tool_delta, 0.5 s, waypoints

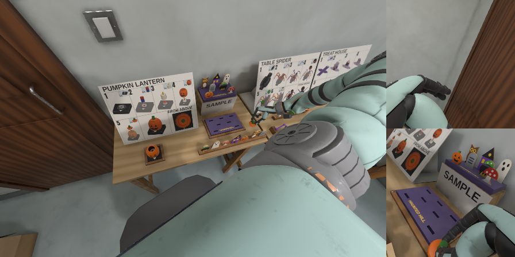R 341 545 405, -31 91 -28, -67 0 74, 3, tips 12 27 105, 13 48 106, 5 37 58. L -437 15 22, -42 39 82, 89 0 46, 81, tips 13 10 103, 18 -89 104, 3 -89 105. Base. Head -32 54. Camera 631, 2 84 54, 100 -3 0

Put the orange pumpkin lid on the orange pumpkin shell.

R671599534499508505497t501506499i501494498m500500500 L500499500500500500500 B500500500 E501500
